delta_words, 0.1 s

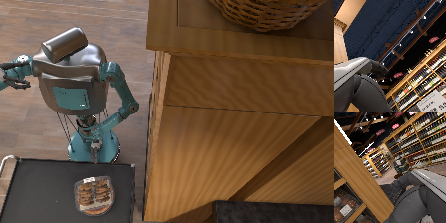R -499 1000 762, 93 26 27, 28 -3 -96, 96, tips 15 -12 123, 21 106 124, 4 106 125. L -268 1641 624, 12 30 -95, -8 95 29, 96, tips 15 20 119, 21 -113 120, 4 -113 121. Camera 2677, 9 85 52, 99 -10 0

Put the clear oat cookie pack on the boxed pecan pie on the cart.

R right 0 L right 1 up 8 away 9 tipaway 0 close 1t500499499i500500500m500500500
